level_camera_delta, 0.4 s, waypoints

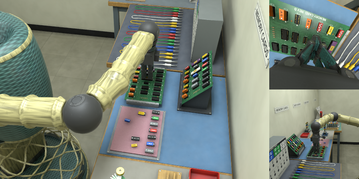R 57 863 992, 0 100 0, 17 0 98, 0. Camera 911, 0 69 72, 100 0 0

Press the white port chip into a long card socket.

R500521501500500500500
